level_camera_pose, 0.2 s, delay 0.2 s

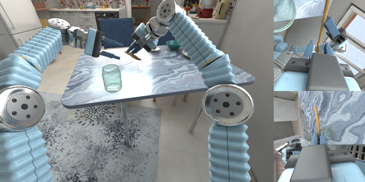R -29 201 563, -63 67 39, 72 69 -2, 10. L -75 178 494, 94 33 -1, 32 -89 32, 38. Camera 390, -1 61 79, 100 1 0
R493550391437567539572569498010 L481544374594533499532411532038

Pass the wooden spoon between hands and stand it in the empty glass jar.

R492551391437567539572569498000 L481545374595532499531410532038
